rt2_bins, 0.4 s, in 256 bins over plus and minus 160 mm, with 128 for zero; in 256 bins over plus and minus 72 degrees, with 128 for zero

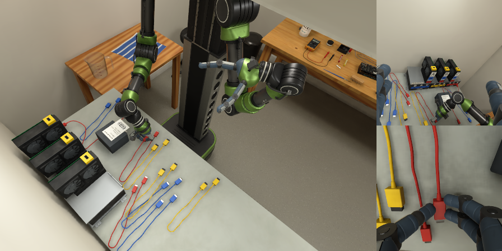R 445 74 890, -5 -1 -100, 25 -97 0, 10, tips 0 -13 144, 12 15 145, -12 13 146. L 368 352 1432, 81 -50 -29, -40 -85 34, 126, tips 0 75 145, 12 -74 147, -12 -74 147. Base. Camera 805 582 1934, -46 -32 -83, -65 76 7

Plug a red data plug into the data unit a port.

0 128 128 135 128 128 128 255 128 128 128 128 128 128 128 128 128 128 128 128 128 128 128 0 128 128 128 128 128 128 128 128 128 128 128 128
